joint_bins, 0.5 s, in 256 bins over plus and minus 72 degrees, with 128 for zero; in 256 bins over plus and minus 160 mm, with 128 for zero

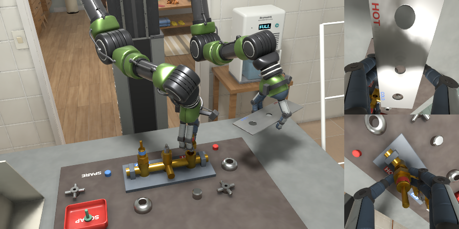R joints -26 37 58 34 -110 68, 575 73 112, 5 -3 -100, 82 -57 5, 25, tips 0 -21 145, 12 22 146, -12 20 146. L joints 10 11 103 -9 -76 -168, 577 329 153, -1 0 -100, 92 40 -1, 56, tips 0 38 145, 12 -35 146, -12 -35 146. Torso joints 790. Base. Camera 1346 -131 693, -84 17 -51, 22 98 -4

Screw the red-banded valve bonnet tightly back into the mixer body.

128 128 123 127 132 125 19 128 128 128 128 128 128 128 128 128 128 128 128 128 128 128 83 128 128 128 128 128 128 128 128 128 128 128 128 128
